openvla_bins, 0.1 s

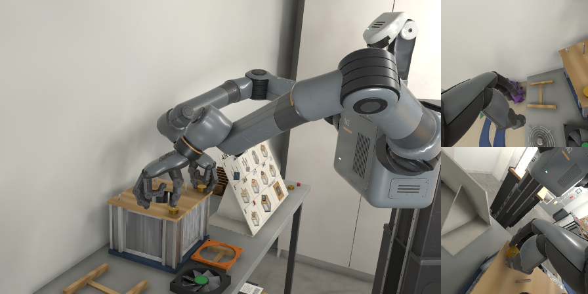R -58 122 1315, -6 95 30, 96 14 -25, 21, tips 17 27 123, 25 64 125, 6 66 125, -13 40 62. L -142 126 976, -6 95 29, 99 4 10, 44, tips 17 -16 124, 26 -77 125, 6 -77 124, -13 -40 67. Base. Camera 697, 6 -95 -29

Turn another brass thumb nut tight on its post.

128 128 128 126 167 140 16 128 128 128 128 128 128 128 128 128 128 128 128 128 128 128 128 128 128 118 128 128 128 128 128 128 128 128 128 128 128 128 128 128 128
